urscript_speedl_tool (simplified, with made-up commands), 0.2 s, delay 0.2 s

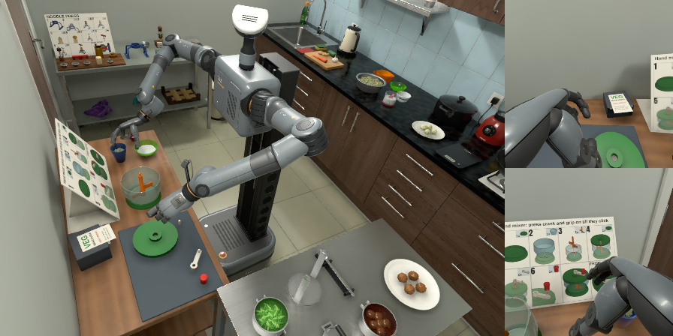R -465 936 1140, -1 78 -63, -100 -5 -4, 82, tips 17 -2 124, 28 96 125, 6 98 125, -13 40 66. L -210 865 712, -38 88 30, 62 0 78, 21, tips 17 -20 107, 26 -72 109, 6 -44 75, -13 -40 66. Base. Camera 1892, 8 66 75, 99 -12 0

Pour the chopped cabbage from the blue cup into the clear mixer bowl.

right: speedl(in_tool([-0.137, 0.082, -0.041, -0.10, 0.25, 0.19]), a=5)
right: rq_move(26)
right: set_thumb([0.000, 0.000, 0.000])
right: set_index([0.000, 0.000, 0.000])
right: set_middle([0.000, 0.000, 0.000])
right: set_ring([0.000, 0.000, 0.000])
left: speedl(in_tool([0.000, 0.000, 0.000, 0.00, 0.00, 0.00]), a=5)
left: rq_move(199)
left: set_thumb([0.000, 0.000, 0.000])
left: set_index([0.000, 0.000, 0.000])
left: set_middle([0.000, 0.000, 0.000])
left: set_ring([0.000, 0.000, 0.000])
set_base([0.000, 0.000, 0.00])
